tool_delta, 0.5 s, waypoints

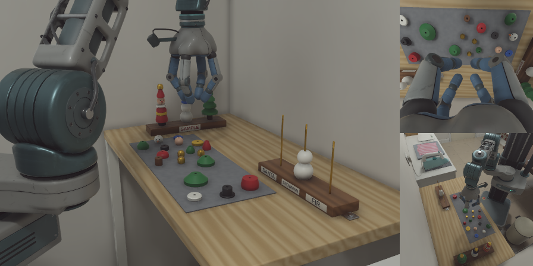R -17 202 962, 0 100 0, 35 0 94, 31, tips 0 -25 157, 25 0 158, 0 25 158, -25 0 158. Camera 370, -1 30 95, 100 2 0

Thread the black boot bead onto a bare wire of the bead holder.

R591530566500501498501t500499500i501500500m500500500r499500500
